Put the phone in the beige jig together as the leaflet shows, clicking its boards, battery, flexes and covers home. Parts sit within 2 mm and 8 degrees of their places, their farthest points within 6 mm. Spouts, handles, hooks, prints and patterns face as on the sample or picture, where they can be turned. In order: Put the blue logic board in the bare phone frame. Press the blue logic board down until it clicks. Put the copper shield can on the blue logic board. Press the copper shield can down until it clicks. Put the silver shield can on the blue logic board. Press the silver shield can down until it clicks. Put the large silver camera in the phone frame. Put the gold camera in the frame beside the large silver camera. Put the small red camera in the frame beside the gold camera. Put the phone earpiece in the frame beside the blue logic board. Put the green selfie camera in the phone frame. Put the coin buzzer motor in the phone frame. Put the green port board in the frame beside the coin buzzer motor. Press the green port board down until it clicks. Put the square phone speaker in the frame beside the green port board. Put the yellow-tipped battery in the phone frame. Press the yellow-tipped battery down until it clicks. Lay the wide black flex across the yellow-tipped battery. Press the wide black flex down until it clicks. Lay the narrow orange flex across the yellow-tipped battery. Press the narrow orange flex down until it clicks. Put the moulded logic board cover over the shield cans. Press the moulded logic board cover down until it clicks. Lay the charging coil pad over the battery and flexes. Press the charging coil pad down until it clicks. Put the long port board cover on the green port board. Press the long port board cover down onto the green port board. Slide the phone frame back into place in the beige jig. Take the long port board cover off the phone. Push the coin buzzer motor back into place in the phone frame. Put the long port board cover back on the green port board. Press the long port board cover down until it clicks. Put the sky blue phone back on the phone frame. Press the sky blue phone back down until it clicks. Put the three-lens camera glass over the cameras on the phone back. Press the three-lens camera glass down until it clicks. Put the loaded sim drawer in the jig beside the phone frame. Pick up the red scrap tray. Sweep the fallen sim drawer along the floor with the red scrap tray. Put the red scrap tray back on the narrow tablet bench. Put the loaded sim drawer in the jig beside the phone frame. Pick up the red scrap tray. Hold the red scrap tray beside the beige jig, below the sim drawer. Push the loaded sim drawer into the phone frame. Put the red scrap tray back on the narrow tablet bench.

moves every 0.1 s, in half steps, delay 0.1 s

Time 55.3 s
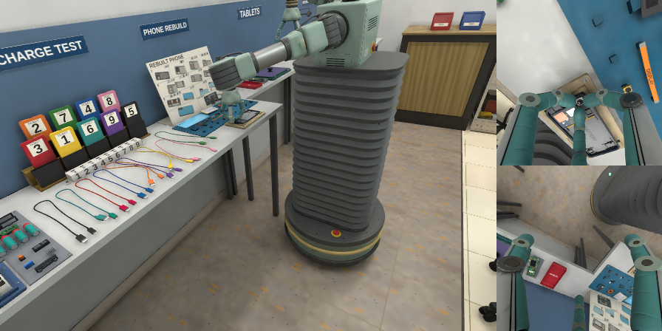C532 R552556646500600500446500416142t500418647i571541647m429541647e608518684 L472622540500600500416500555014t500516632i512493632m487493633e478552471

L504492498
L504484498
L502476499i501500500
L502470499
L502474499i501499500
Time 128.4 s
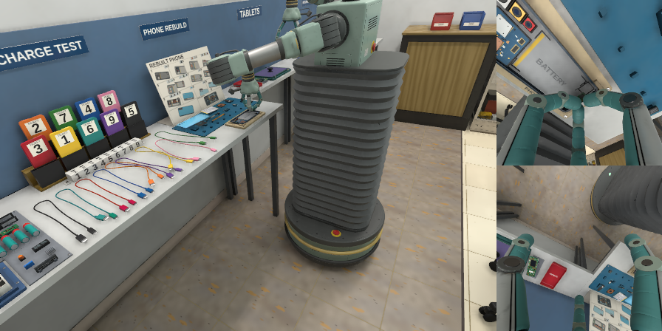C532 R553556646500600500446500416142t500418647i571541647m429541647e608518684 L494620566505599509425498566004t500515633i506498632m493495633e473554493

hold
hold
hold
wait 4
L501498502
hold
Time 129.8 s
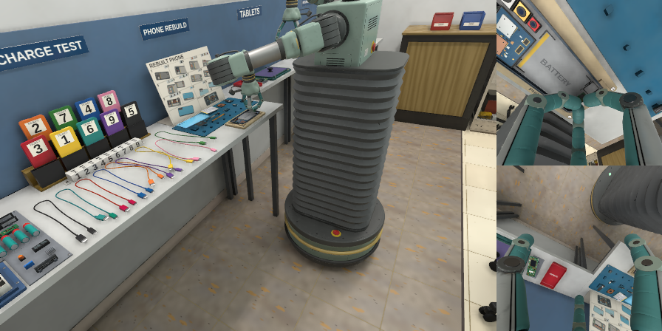C532 R553556646500600500446500416142t500418647i571541647m429541647e608518684 L495621564506599509427498568004t500515633i506498632m493495633e473554492

L504508498501508502500
hold
L503502496500502500500
hold
L501498497
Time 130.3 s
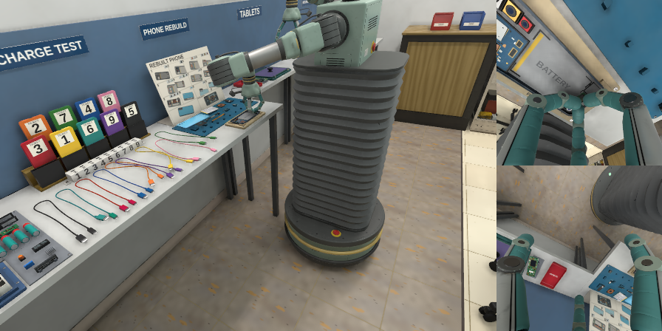C532 R553556646500600500446500416142t500418647i571541647m429541647e608518684 L496622564505599509430498571004t500515633i506498632m493495633e473555492

hold
hold
Lt500499499i498501499m502502498
Lt500501500i499500500m501500500
Lt500502500i501499500m499499500
Lt500503500i503498500m497498500
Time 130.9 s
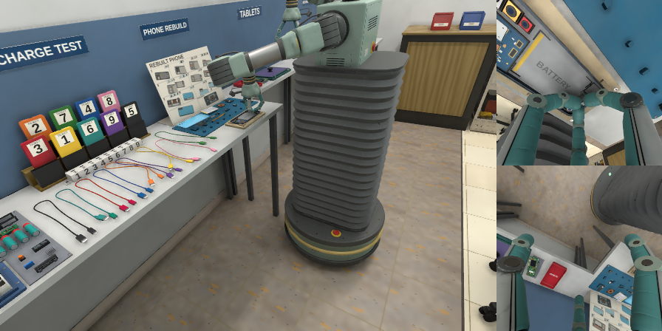C532 R553556646500600500446500416142t500418647i571541647m429541647e608518684 L496622564506599509430498571004t500515633i506498632m493495633e473555492

L502498499t500501500i506496500m495497500
Lt500498500m496498500
L502496499t500497500i504497501m497499500
L502490499496500502500
L502484499493500504500
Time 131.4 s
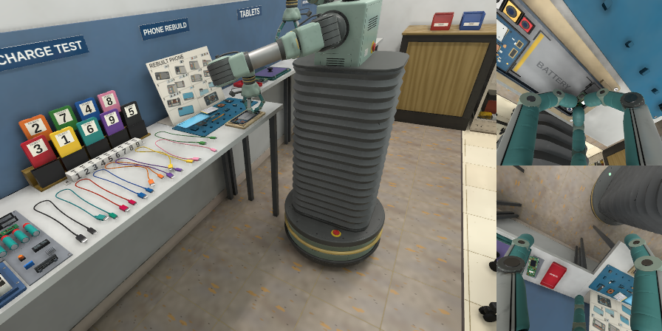C532 R553556646500600500446500416142t500418647i571541647m429541647e608518684 L496622564506599509430498571013t500516633i512494632m488492633e473555492

L503478501490500508500
L503476501490500508500
L503478501490500508500
L502484499491500505500
hold
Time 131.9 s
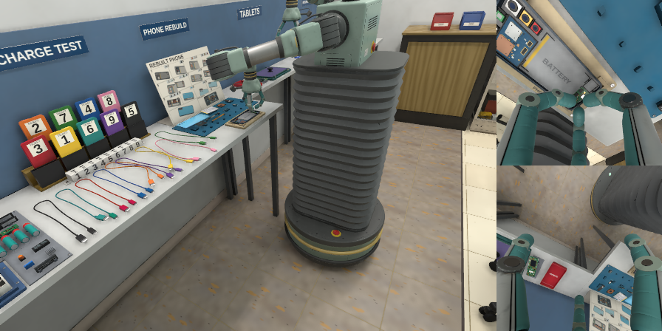C532 R553556646500600500446500416142t500418647i571541647m429541647e608518684 L496618564501600502430499571013t500515633i512493633m488492633e472551497

hold
hold
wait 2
L506486494499500498500t500508500i507495500m493496500
L511476487498500496500t500516500i515491500m485492500
L520476478494500494500t500519505i521488509m479489509
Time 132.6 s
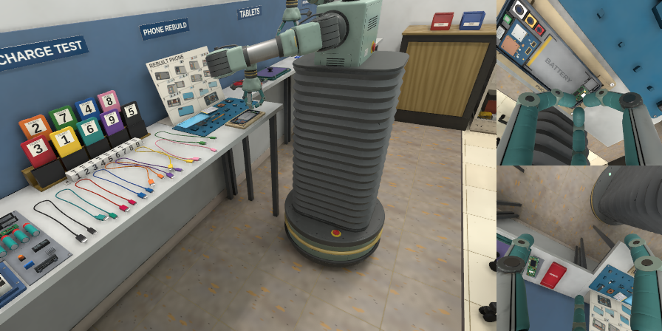C532 R553556646500600500446500416142t500418647i571541647m429541647e608518684 L496617564500600500430500572013t500515633i512493633m488492633e472549499

L528488471491500491500t500520512i521488514m479488513
L532496467487500489500t500516513
L532502467489500488500t500510508m493496506
L525508475491500491500m498499502
L515514485494500494500
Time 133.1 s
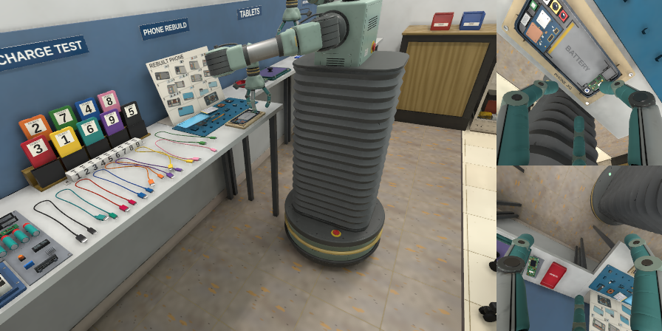C532 R553556646500600500446500416142t500418647i571541647m429541647e608518684 L502615558507599492431510571073t500544647i539478646m461477646e472548498

L508518493
L504520495
L503520496
L504522495
L504528495
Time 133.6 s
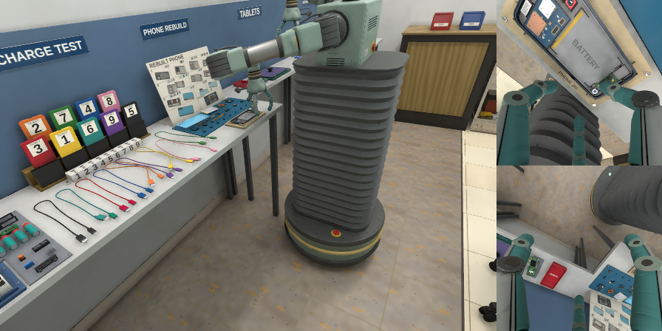C532 R553556646500600500446500416142t500418647i571541647m429541647e608518684 L504618556510599490431513571074t500544646i539477646m461477647e472551497

L506532494t500503501
Lt500504502
Lt500506503
L507512492t500508504
L507498492t500509504
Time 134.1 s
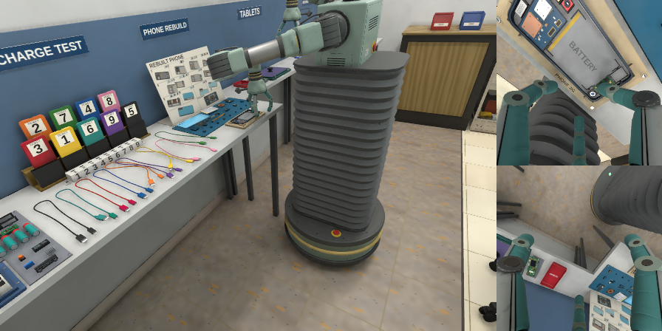C532 R553556646500600500446500416142t500418647i571541647m429541647e608518684 L503619557506600494430509571071t500540644i539477646m461477647e472551497

L505486493t500509504
L503478496t500508503
L500480500
L500486500t500503500
Lt500497498
